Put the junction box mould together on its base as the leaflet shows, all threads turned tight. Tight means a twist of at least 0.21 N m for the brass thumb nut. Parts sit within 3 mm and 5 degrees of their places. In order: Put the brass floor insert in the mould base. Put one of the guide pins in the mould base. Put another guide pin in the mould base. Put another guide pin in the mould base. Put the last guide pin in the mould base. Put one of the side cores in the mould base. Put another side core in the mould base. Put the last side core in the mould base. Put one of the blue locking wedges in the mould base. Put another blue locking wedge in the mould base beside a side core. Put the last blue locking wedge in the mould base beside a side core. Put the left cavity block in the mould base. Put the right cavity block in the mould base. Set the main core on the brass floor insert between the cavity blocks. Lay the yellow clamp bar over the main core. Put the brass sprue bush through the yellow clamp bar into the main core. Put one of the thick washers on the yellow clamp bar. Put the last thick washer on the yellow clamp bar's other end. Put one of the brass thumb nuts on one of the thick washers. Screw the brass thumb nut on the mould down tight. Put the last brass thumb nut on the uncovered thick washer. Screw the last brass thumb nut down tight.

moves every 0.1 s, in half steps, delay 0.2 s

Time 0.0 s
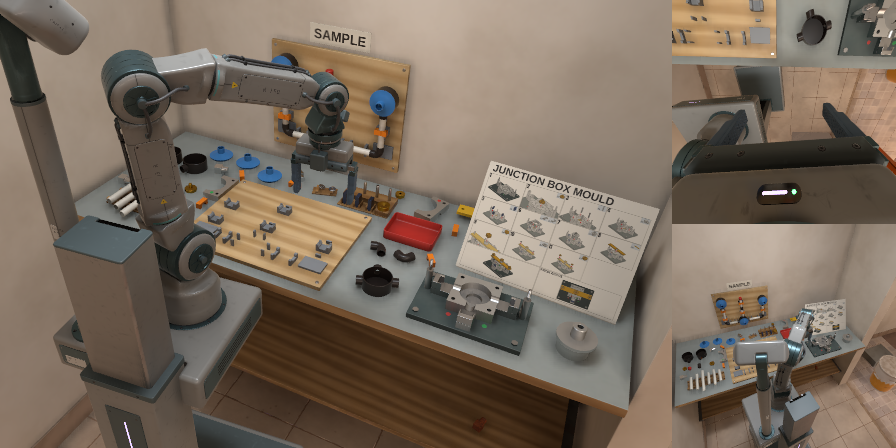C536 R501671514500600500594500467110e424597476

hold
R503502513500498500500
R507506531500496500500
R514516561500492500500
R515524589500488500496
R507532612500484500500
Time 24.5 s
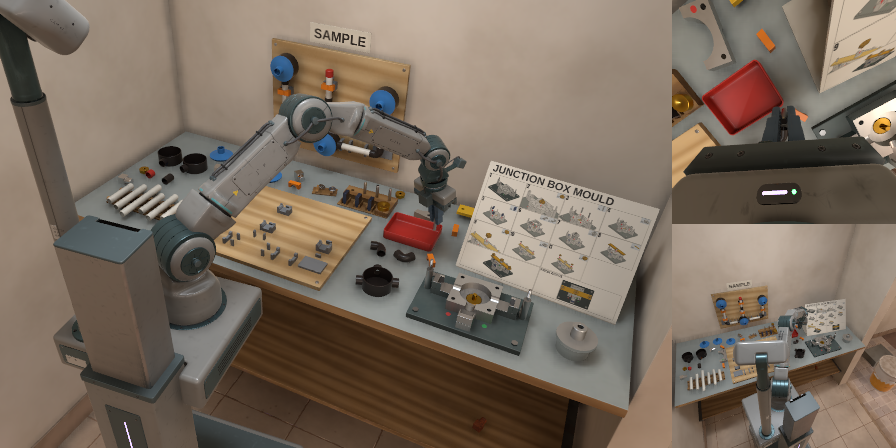C536 R583726568520597514558500418009e493639537

R578500396498520499500
R578500396498520499500
R577500398500518500500
R575504399500518500500
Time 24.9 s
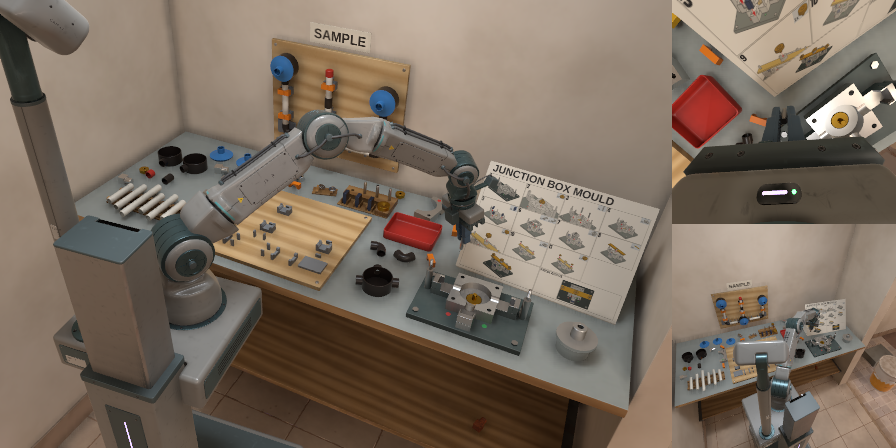C536 R599726547522597511546499411009e503645528

R567514409501518498500
R557528424501516498500
R536536451
R519536476500504500500
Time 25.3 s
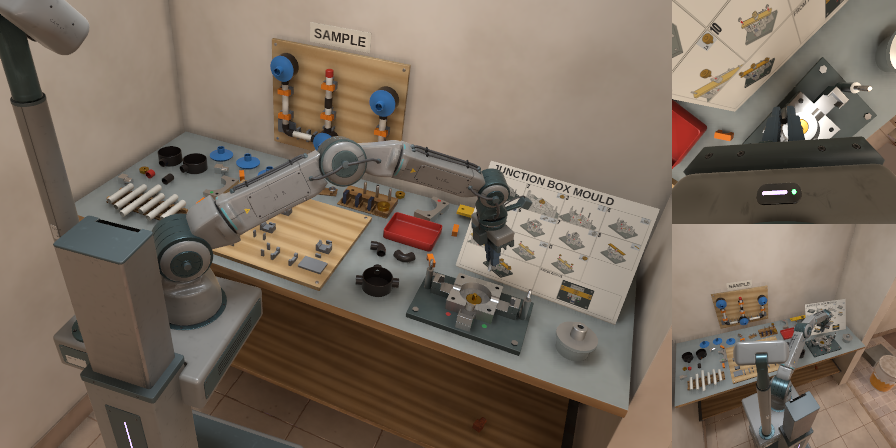C536 R612729529523597509535500406009e512656518

R505522496
R500508500
hold
hold
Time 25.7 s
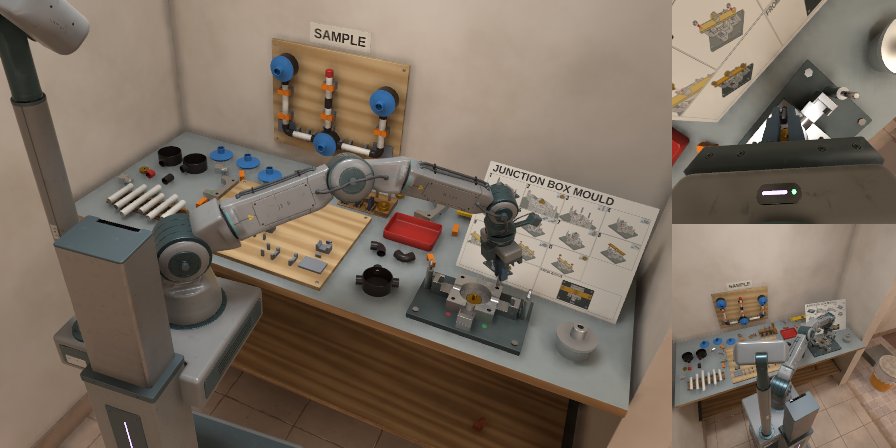C536 R615734525523597508533500406009e515660516

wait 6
R500502500
hold
R501504498
R501506498
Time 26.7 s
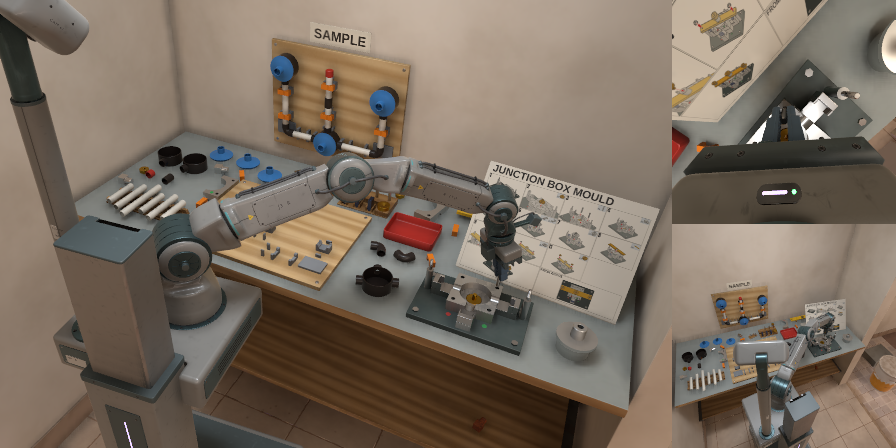C536 R615734525523597508533500406009e515660516

R498508499
R500510500
R500510500
R500512500
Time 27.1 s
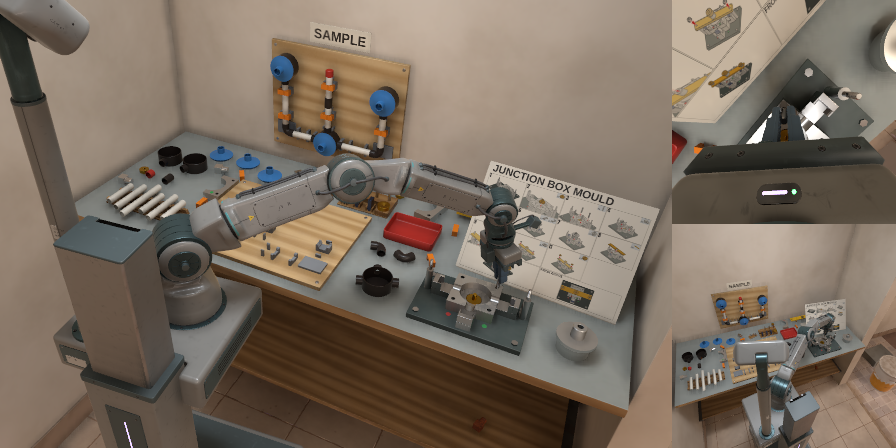C536 R615736525523597508533500406009e515661516

R500512500
R498512499
R500512500e500510509
R500512500e500510509
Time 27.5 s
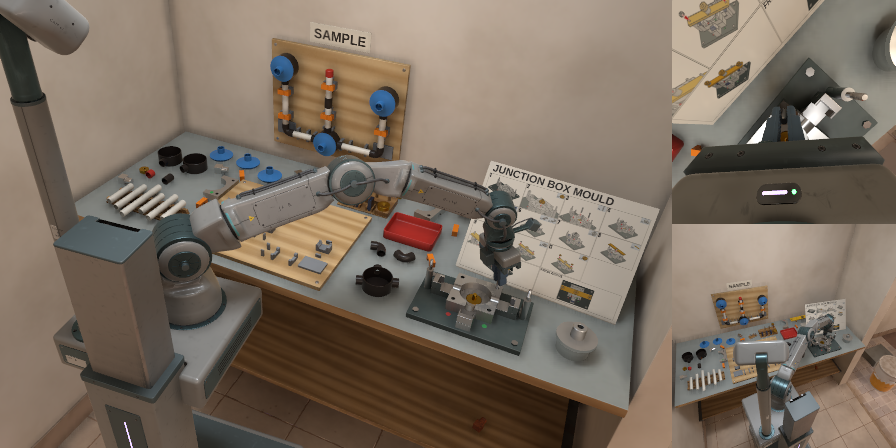C536 R615738525523597508533500406009e515662516

R500512500e502510505
R498512499e503502499
R498508499
hold
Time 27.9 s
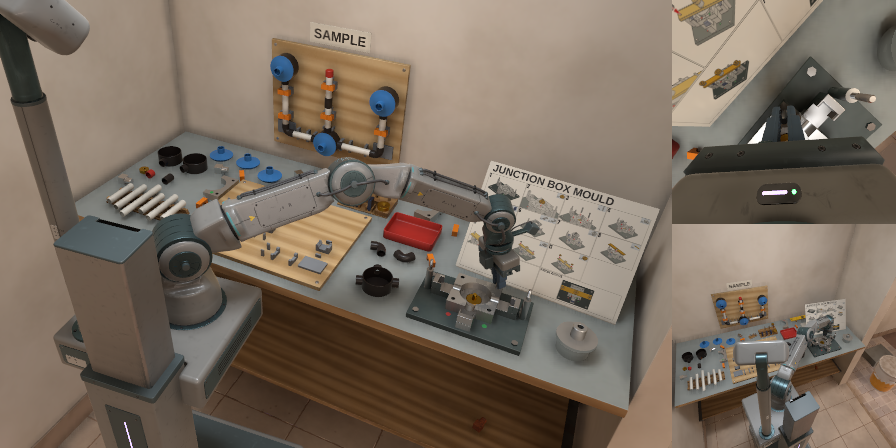C536 R615741525523597508533500406009e516664517

hold
R500500500500500500500
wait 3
R500500500500500500510
R500500500500500500508
hold
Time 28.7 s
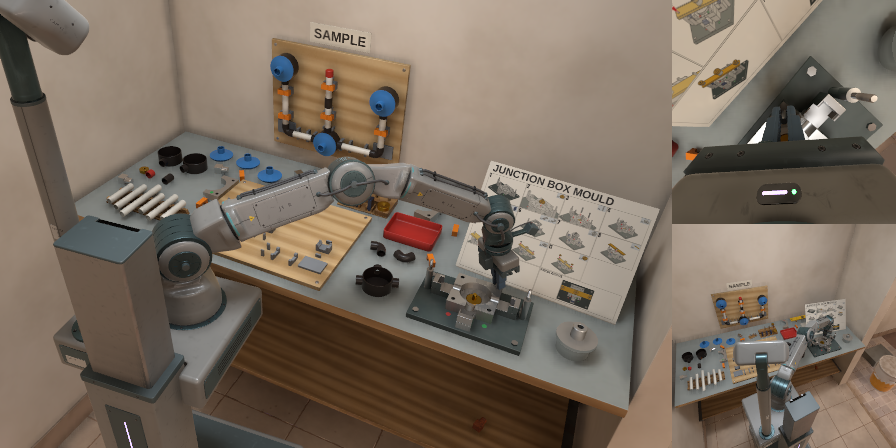C536 R615741525524597508533500406018e515663517

hold
R500496500
R500480500
R500460500499500502500
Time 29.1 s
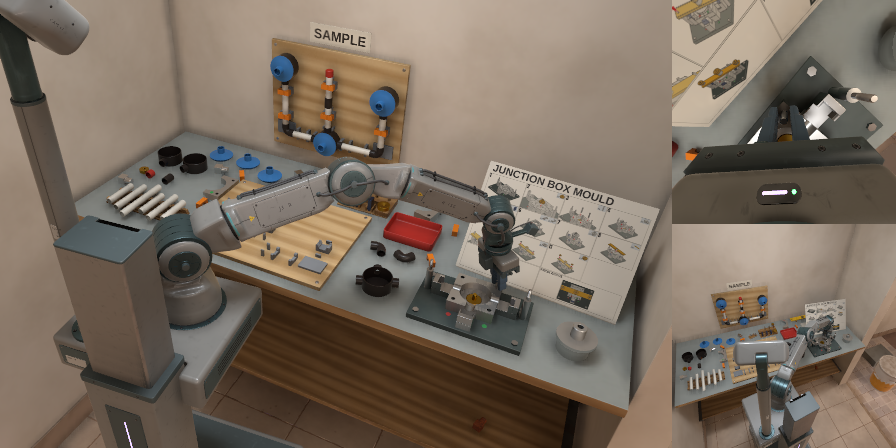C536 R615741525524597508533500406017e515663517

R496432503
R491418513500498500500
R475422544501490498500
R454446575500484500500
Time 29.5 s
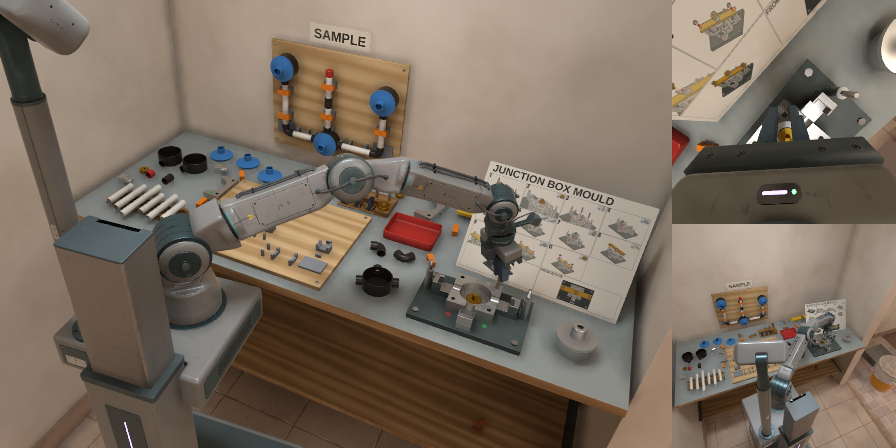C536 R614729526523597508533500406017e514658517

R439480601499478502500
R433502612499476502503
R430514614500474500500
R429516616500474500500
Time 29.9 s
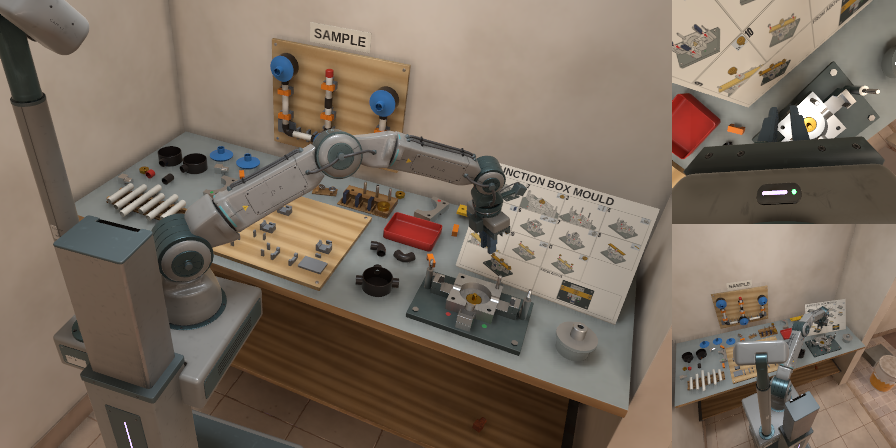C536 R604723544522597511546500411020e506648525

R429514616500474500500
R430516614500476500500
R430514614500476500500
R430514614500476500500
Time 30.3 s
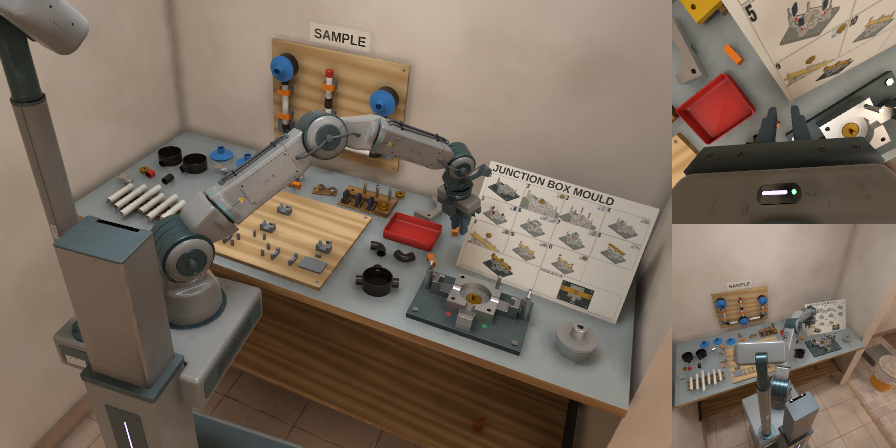C536 R590726568520597515561500421020e498644535

R430514614500474500500e465506550
R430516614500474500503
R429516616500474500500
R429514616502476501500
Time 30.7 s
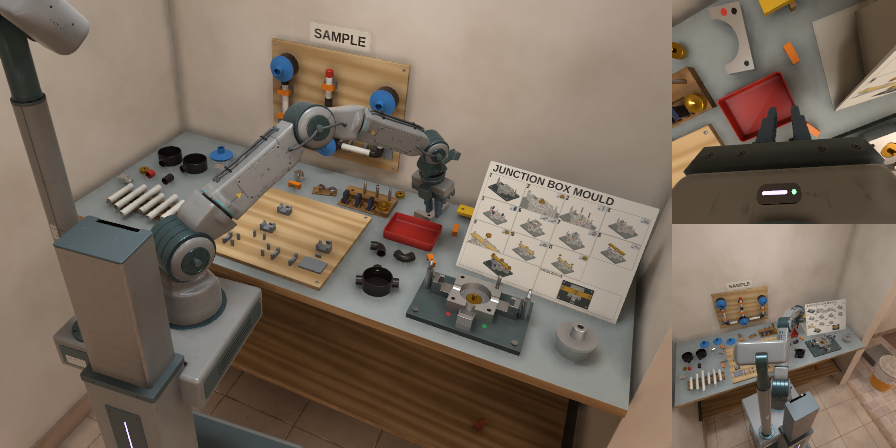C536 R576729591517597518574499433023e491645545

R430514614502476501500
R431516613500476500500
R433516607500476500500
R442512594500478500500
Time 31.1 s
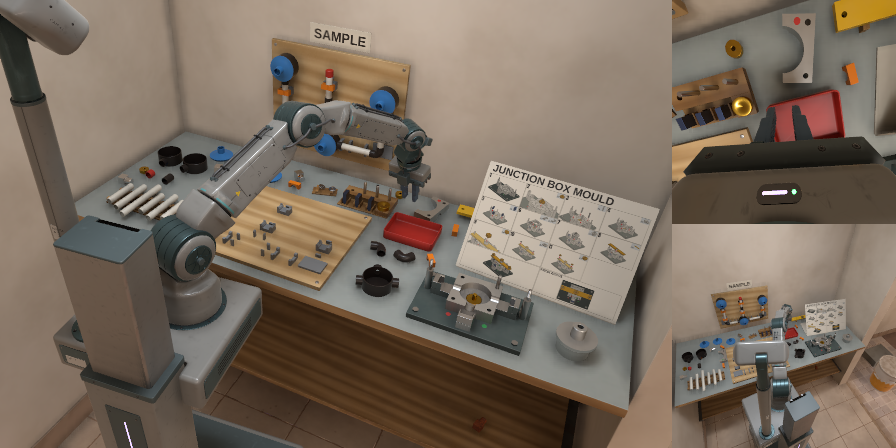C536 R562732614514597521584500446023e486650554

R457508570502484501500
R472506546500490500500
R486504522
R495500509500498500500
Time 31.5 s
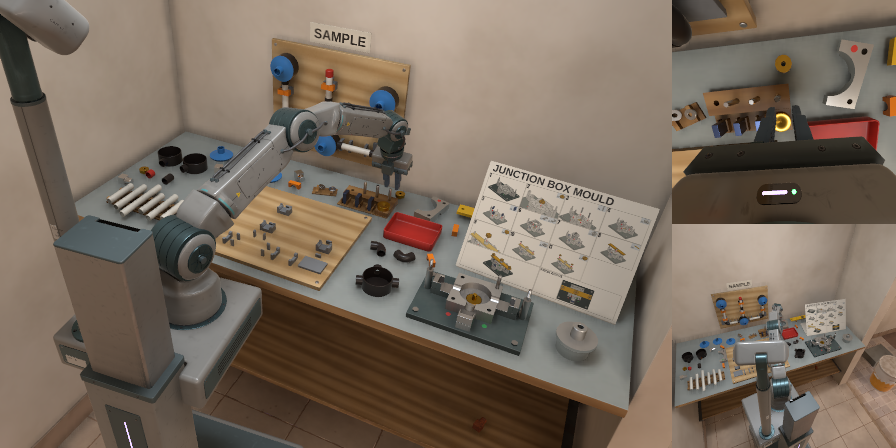C536 R553734630511597522590500456023e483656560

hold
hold
R501500498
hold
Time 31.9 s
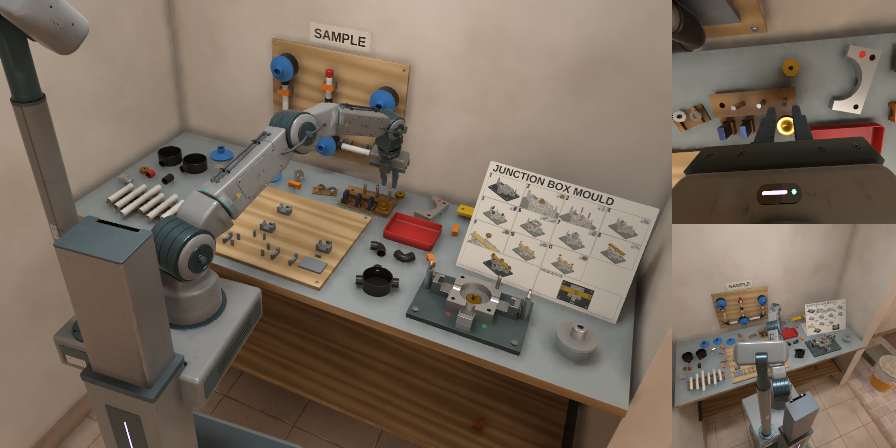C536 R553734631511597522590500457023e483657561

hold
hold
R501514503
R503528506
R504544509
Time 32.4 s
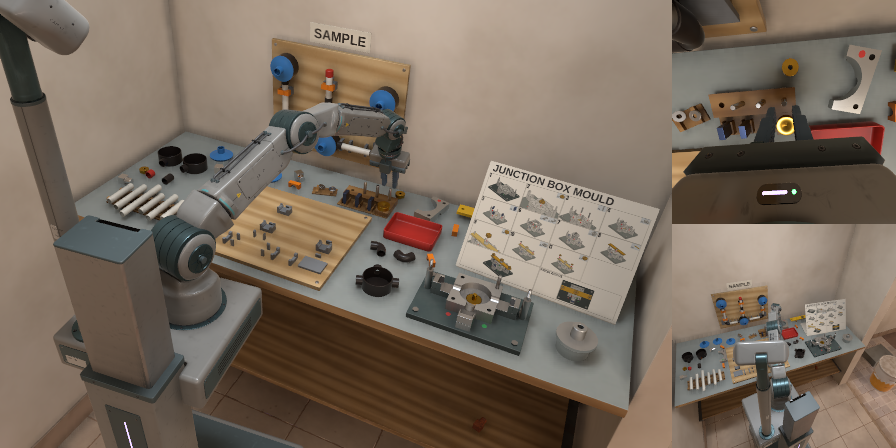C536 R553735631511597522590500457023e483657561

R506546510
R504542509
R503534508
R502520505
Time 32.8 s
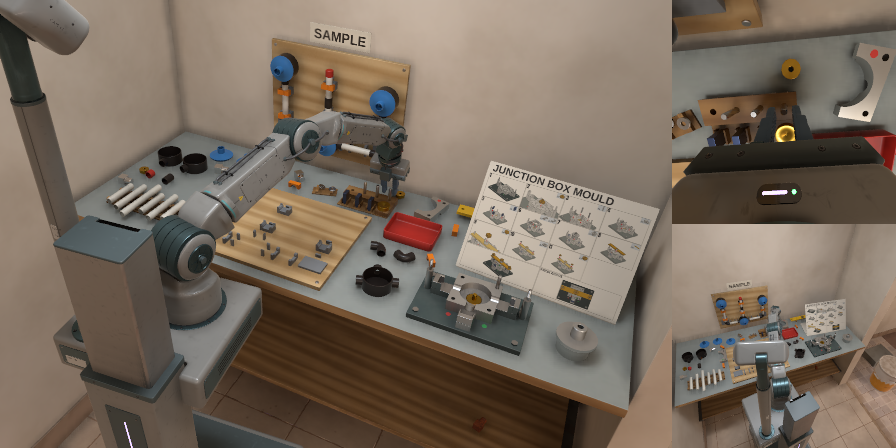C536 R554742632511597522590500457023e485663562

hold
hold
R500498500500500500477
hold
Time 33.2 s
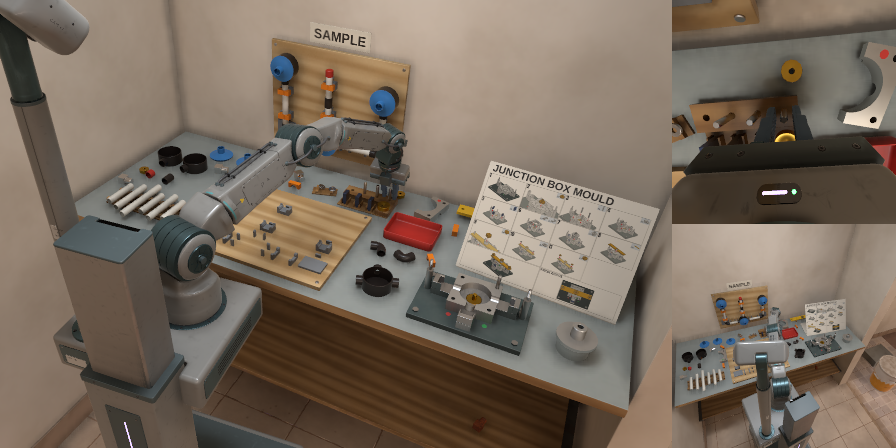C536 R554746633511597522590500457023e486667562

hold
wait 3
R500480500
R500458500
R502430496
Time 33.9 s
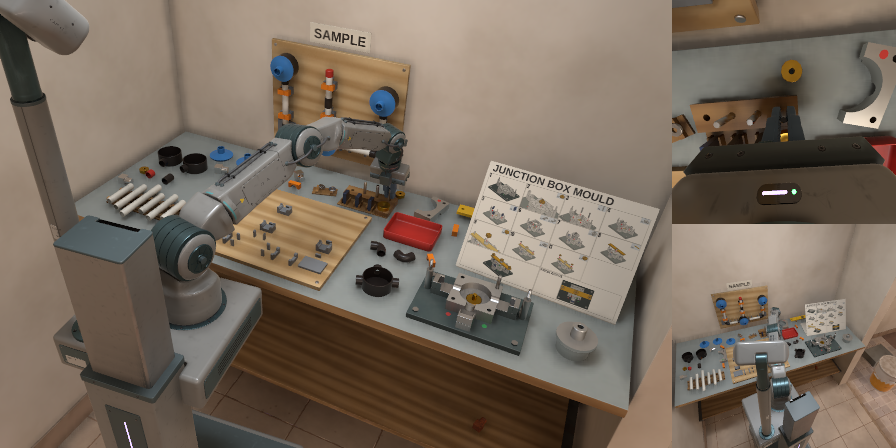C536 R554746633511597522590500457009e486667562

R506418485500504500500
R521422455500508500500
R535444419500512500500
R547472391500516500500e501428458
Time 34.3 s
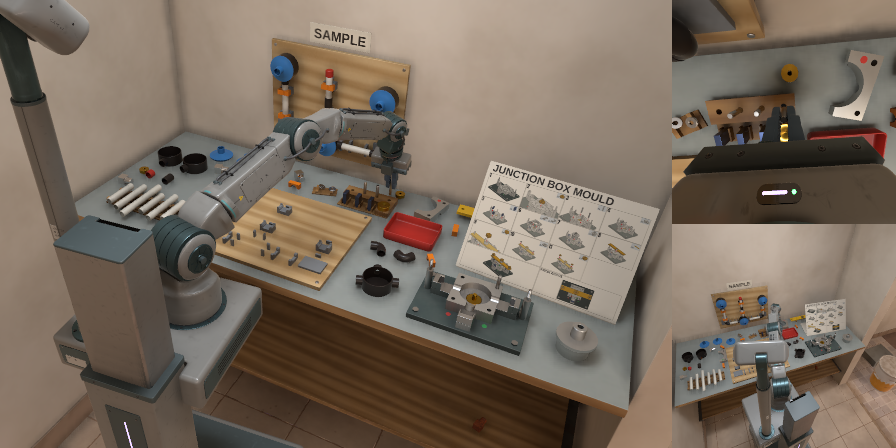C536 R555732632511597522590500456009e485657559

R551490380500518500500e506440458
R552502378499520502500
R554504377499520502500
R555502376500520500500
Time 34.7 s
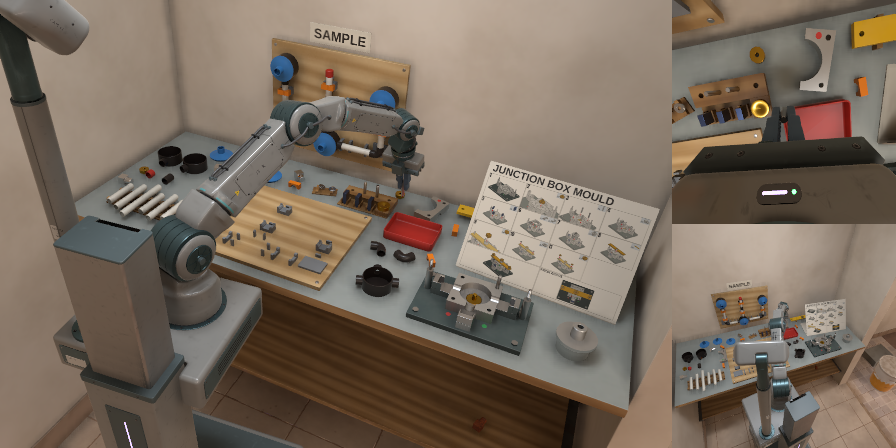C536 R564727610514597521584500446009e486645551

R553502376500520500500
R550502377498520499500
R552504378498518499500
R553502376500518500500
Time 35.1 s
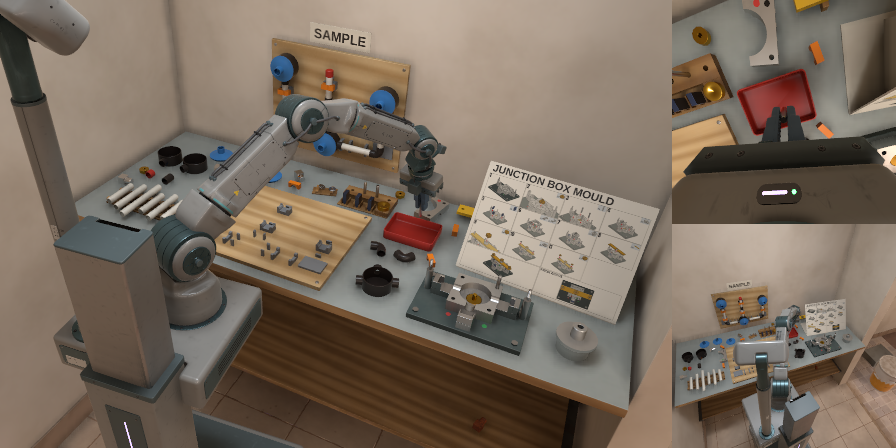C536 R574728585516597519576500435009e490639541

R554502375500520500500
R553502376500520500500
R551504380498518499500
R547508387500518500500
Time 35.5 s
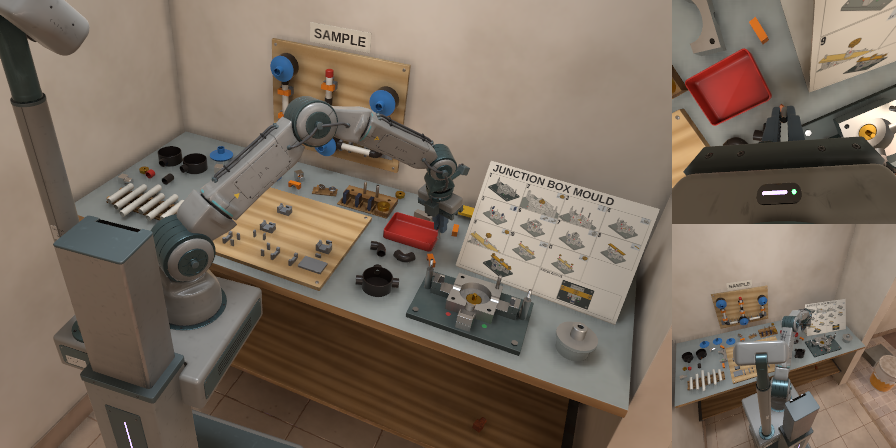C536 R583728563518597517568500427009e494637533

R542516400500516500500
R529526432500510500500
R516528461498506499500
R505520487
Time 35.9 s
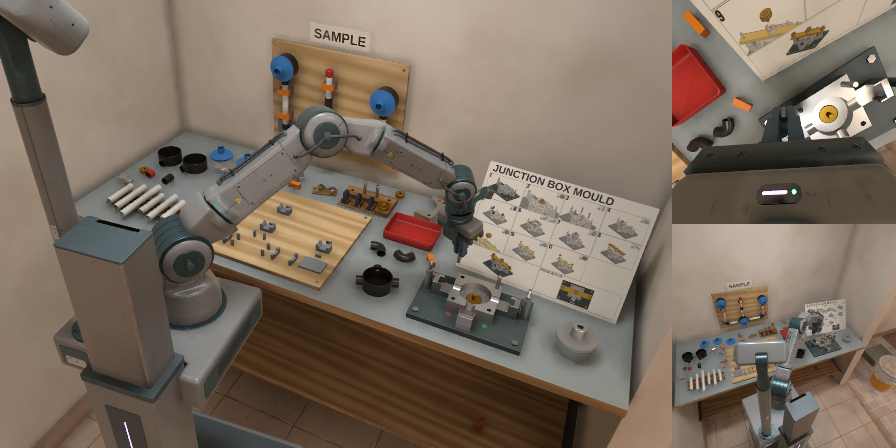C536 R593731538520597514558500418009e502639522

hold
hold
hold
hold
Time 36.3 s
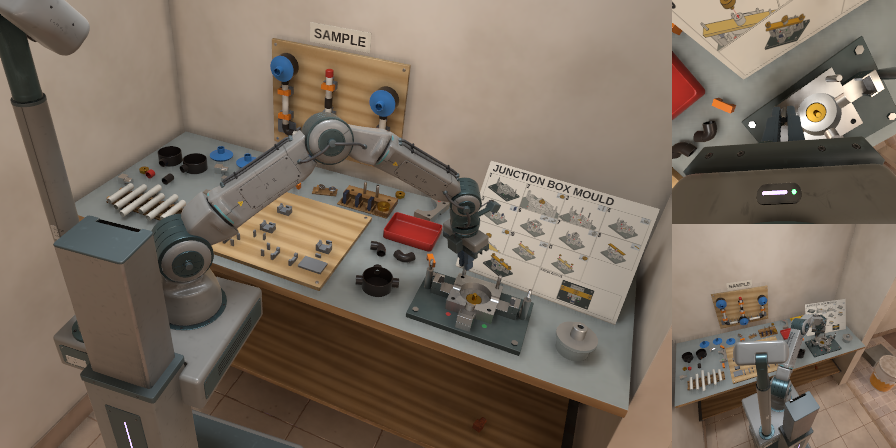C536 R594734535521597513556499417009e503641522

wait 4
R500500500
R500502500502500501500
R498504499
R499506497
R498508499
R500510500
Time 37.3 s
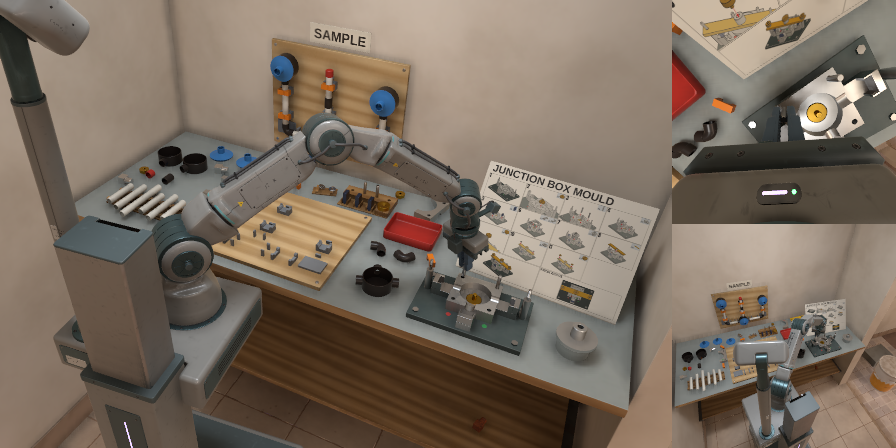C536 R594735535520597514556500417009e503641521

R500512500
R500512500
R500514500
R500514500
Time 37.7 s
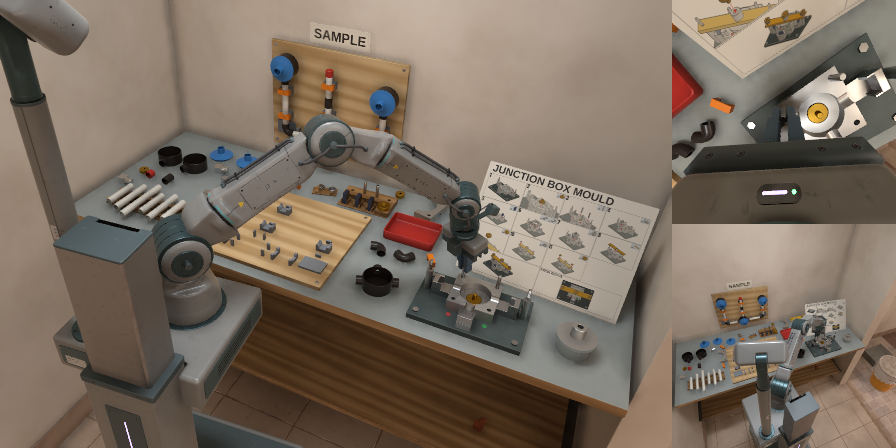C536 R594737535520597514556500417009e504642521

R500512500
R500512500
R500512500
R500512500
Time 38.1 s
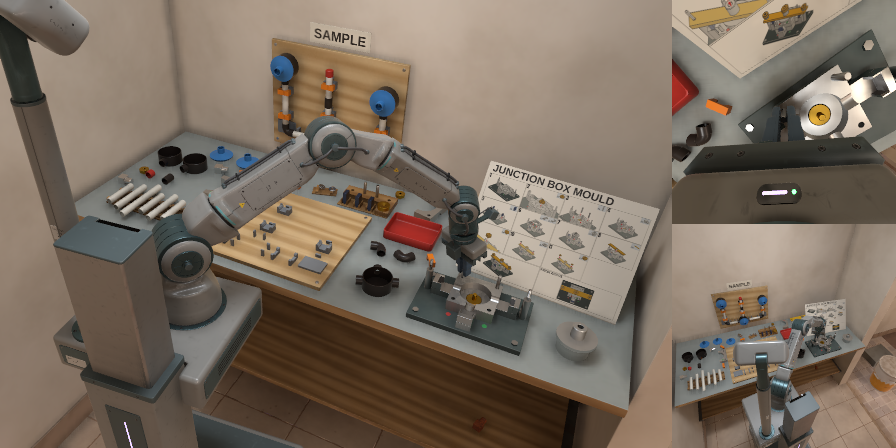C536 R594740535520597514556500417009e504643522

R500508500
hold
hold
R500500500
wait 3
R500500500500500500510
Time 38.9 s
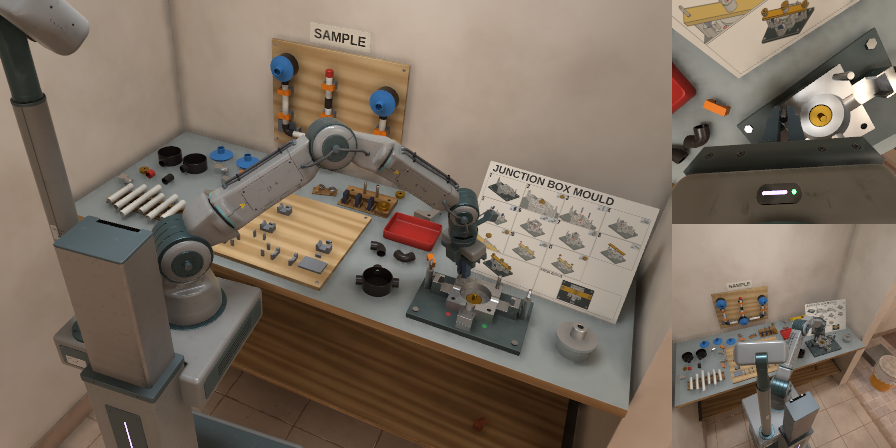C536 R594741535520597514556500417009e505643521

R500500500500500500508
hold
hold
R500496500
R500482500
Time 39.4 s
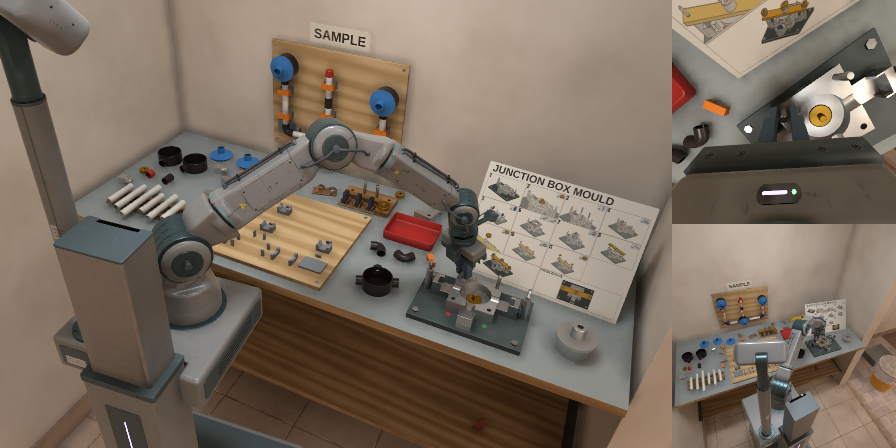C536 R594741535520597514556500417017e505643521

R500460500
R498432504
R493416514500498500500
R476424542500494500500
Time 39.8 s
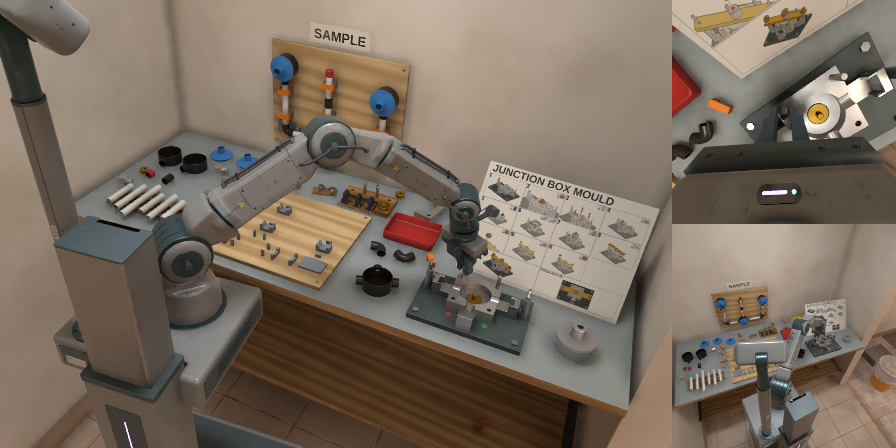C536 R594734535520597514556500417017e503640521

R458446573498490499500
R441478600500486500500
R434502610500484500503
R431514613499482502500
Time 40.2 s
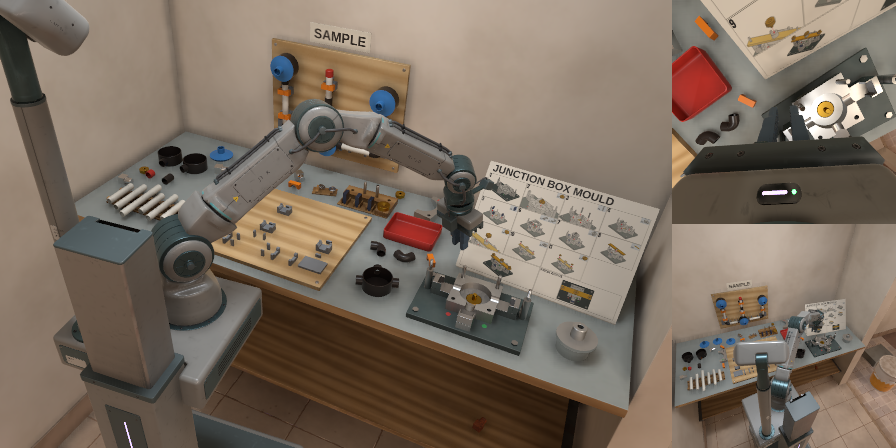C536 R587722548520597515561500421017e495633526

R432514614500482500500
R431514615500484500500
R431516615500484500500
R431516615500484500500
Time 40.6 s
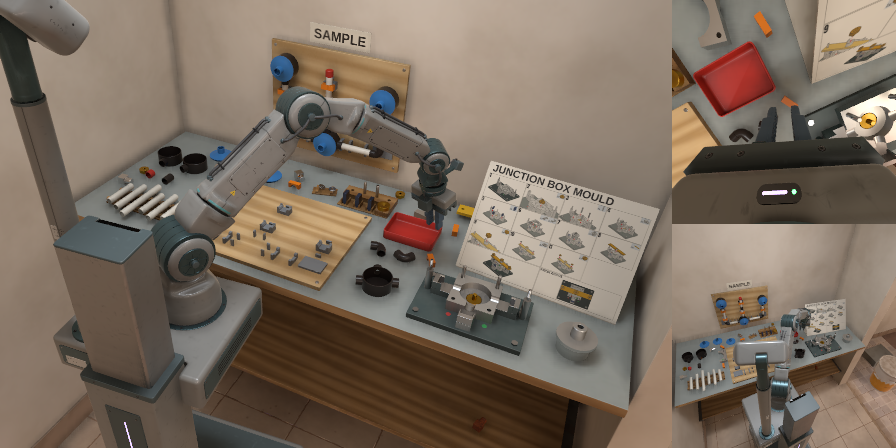C536 R575724568518597517569500428020e490632533

R431516615500482500500
R432514614500482500500
R431514615500482500503
R431514615502484501500
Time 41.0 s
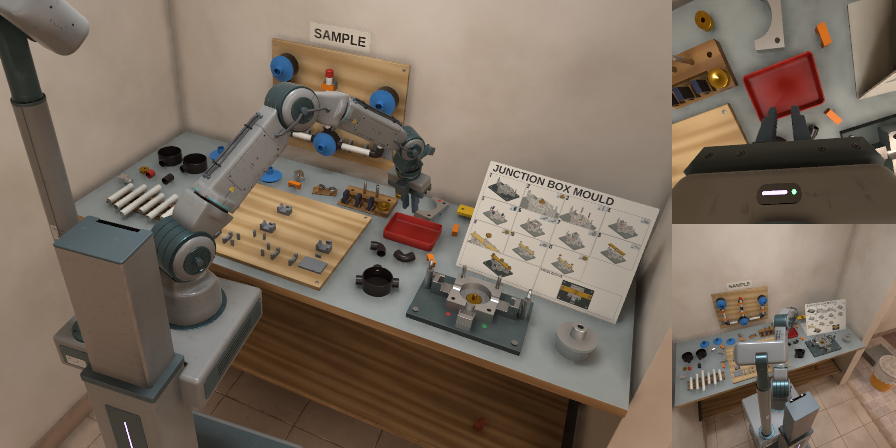C536 R560728594516597519578499438020e482634545

R430514614502484501500e468530553
R431516613500484500500
R433516612500484500500
R437514605500484500500
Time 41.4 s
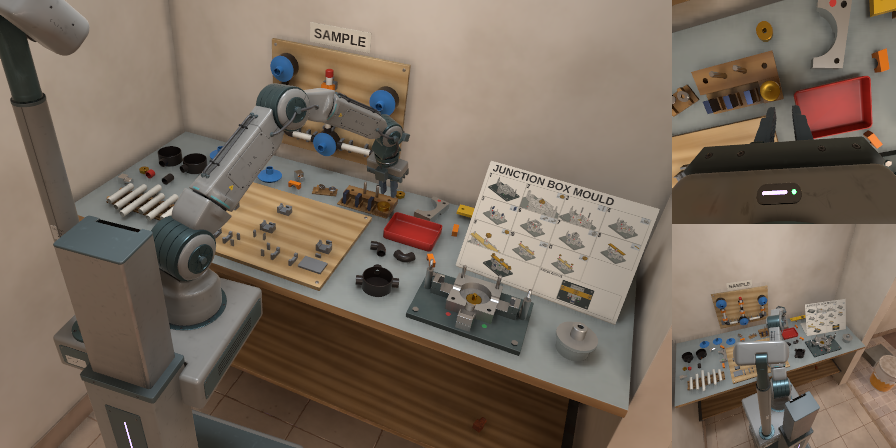C536 R547731618513597521585500447023e476640555

R443512592500486500500
R456508572501488498500
R473506547
R489502521502496501500
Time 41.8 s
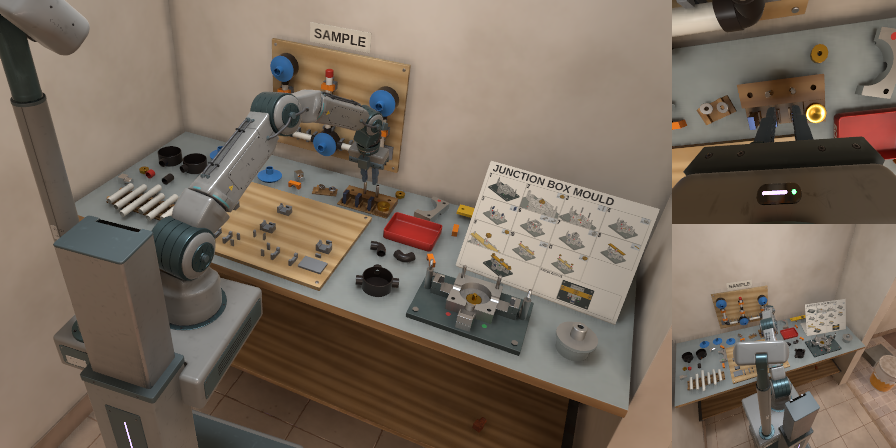C536 R536733637511597521590499456023e472649564

hold
R500500500
hold
hold
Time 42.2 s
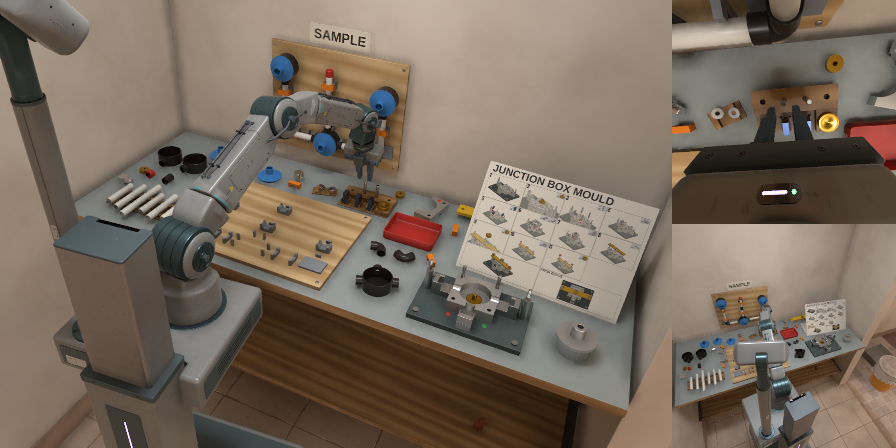C536 R534734640510597522590500457023e472650565

R501514503
R503530506
R504546509
R505548512
R504544509
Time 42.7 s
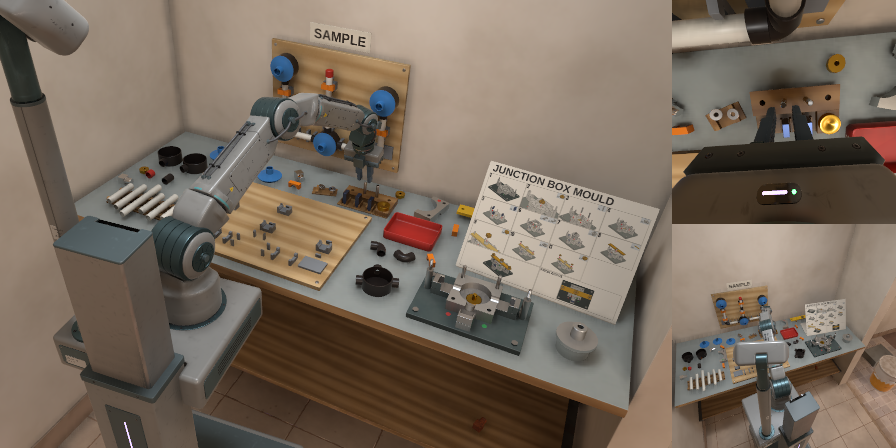C536 R535737640511597522590500457023e473654566

R503534508
R503520504
hold
R500500500
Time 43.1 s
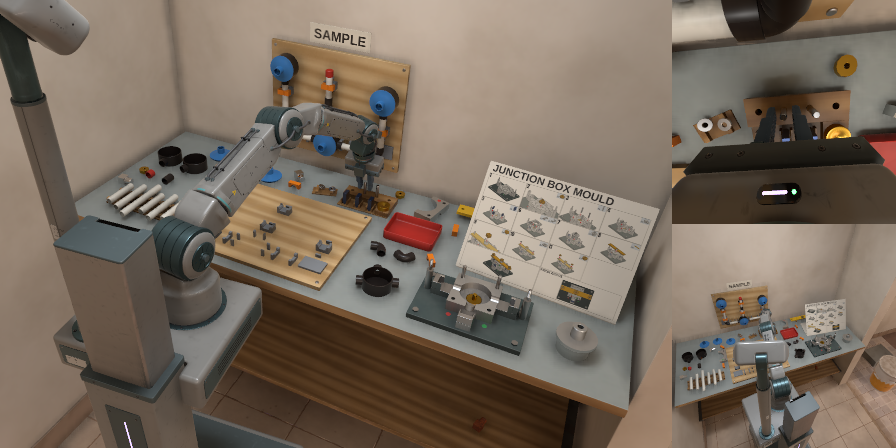C536 R535746642510597522590500457023e475659567

R498500499500500500477
hold
R500498500
hold
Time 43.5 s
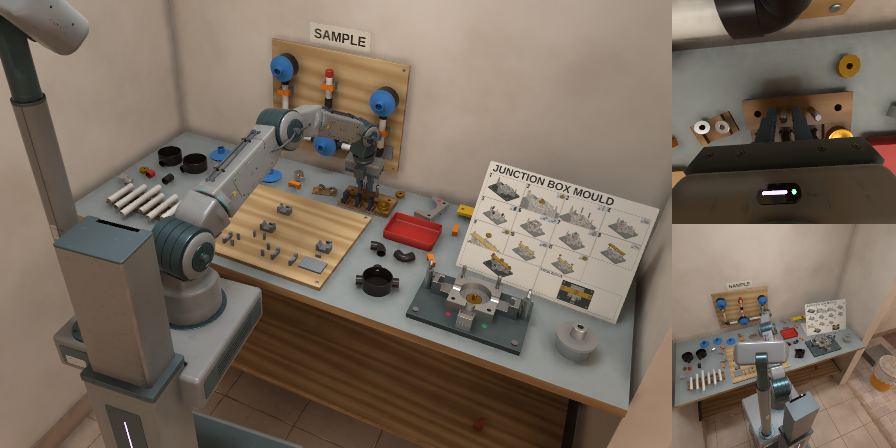C536 R535746642510597522590500457009e475659567

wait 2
R500480500
R500458500
R502428496
R507416486500502500500
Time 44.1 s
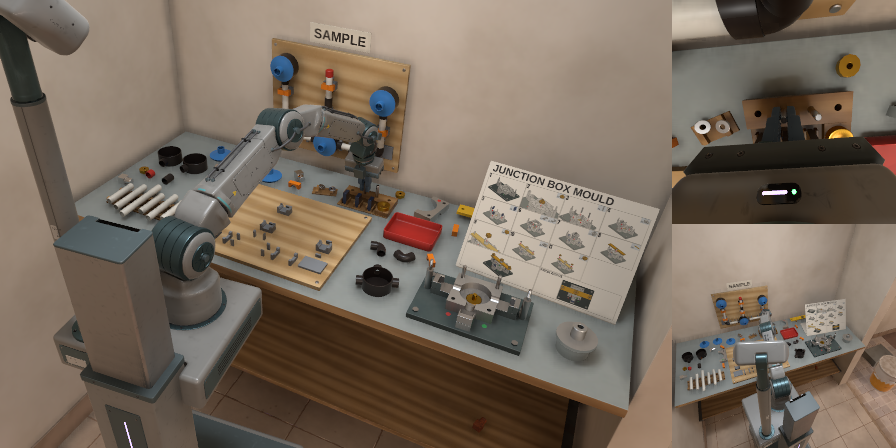C536 R535744642510597522590500457009e474657567

R525420456500508500500
R542438423500514500500
R556464396500518500500
R561482385500520500500
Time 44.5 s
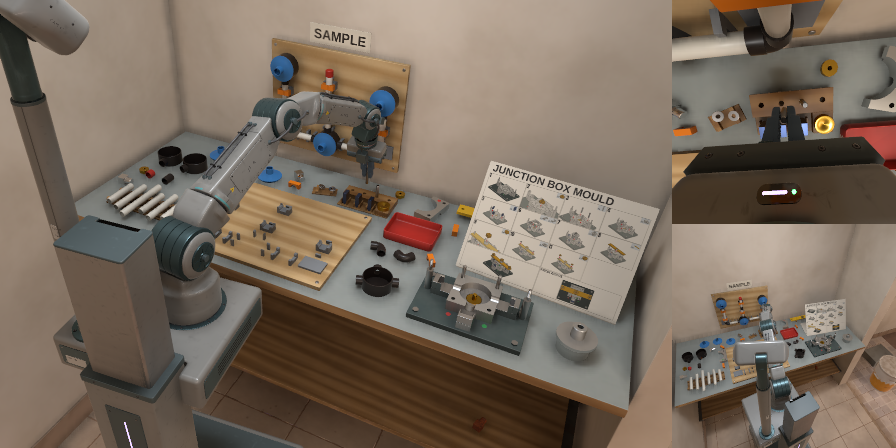C536 R538729637512597522589500454009e474646561

R563494382499520502500
R564494380497520501500
R565494378498520499500e518468457
R562494379500520500500e518472457
